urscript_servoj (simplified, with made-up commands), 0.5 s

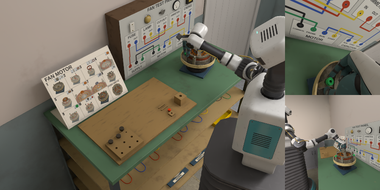R joints 22 53 87 27 -82 47, 479 -607 142, 2 3 -100, 64 -77 -1, 11, tips 15 28 124, 16 66 126, 7 42 71, -10 41 63, -22 39 56. Torso joints 344. Base. Camera 48 756 1098, 35 -65 -67, -90 -44 -4
servoj([0.3795, 0.9301, 1.5252, 0.4674, -1.4258, 0.8118])
rq_move(225)
set_thumb([0.015, 0.028, 0.124])
set_index([0.016, 0.066, 0.126])
set_middle([0.007, 0.042, 0.071])
set_ring([-0.010, 0.041, 0.063])
set_little([-0.022, 0.039, 0.056])
set_torso([0.344])
set_base([0.000, 0.000, 0.0000])

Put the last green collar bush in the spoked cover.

servoj([0.4208, 0.9255, 1.5323, 0.4459, -1.4777, 0.7847])
rq_move(242)
set_thumb([0.015, 0.032, 0.124])
set_index([0.016, 0.060, 0.125])
set_middle([0.006, 0.044, 0.074])
set_ring([-0.010, 0.041, 0.065])
set_little([-0.021, 0.039, 0.060])
